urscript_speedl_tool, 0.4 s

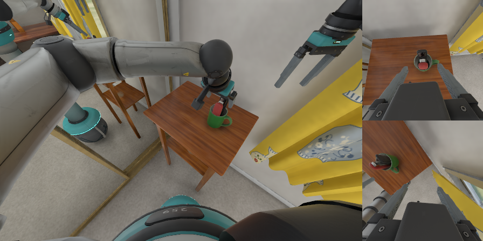R 366 243 340, 0 100 0, 99 0 10, 80. L 143 313 335, 34 85 41, 77 -1 -63, 80. Camera 1408, 0 80 60, 100 0 0

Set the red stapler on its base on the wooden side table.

speedl(in_tool([0.000, 0.000, 0.000, 0.00, 0.00, 0.00]), a=5) # right
rq_move(0) # right
speedl(in_tool([-0.014, 0.002, 0.048, 0.00, 0.00, 0.00]), a=5) # left
rq_move(70) # left
